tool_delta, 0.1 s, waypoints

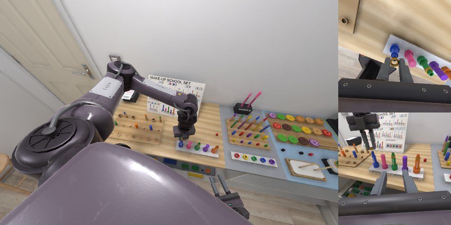R 223 625 75, -17 22 96, 99 0 17, 33. L 77 635 285, 0 100 -1, 99 0 16, 18. Base. Head 34 53. Camera 768, 0 80 60, 100 0 0

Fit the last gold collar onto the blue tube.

R500500500499500500500 L500501506499500500482 B500500500 E498500
